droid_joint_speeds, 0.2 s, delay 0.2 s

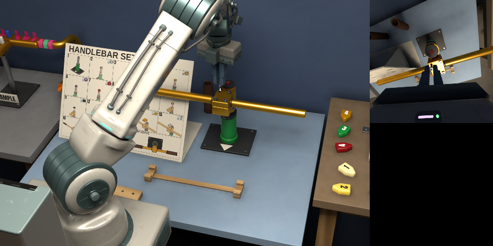R joints 38 45 40 88 -32 59 -155, 615 -120 1029, 0 0 -100, -24 -97 0, 9. Torso joints 605. Base. Camera -553 -461 1860, 73 28 -63, 31 -95 -6

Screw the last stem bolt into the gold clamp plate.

[-0.01, 0.00, 0.00, 0.00, 0.00, 0.00, 0.01, 1.00, -0.001, 0.000, 0.000, 0.00]
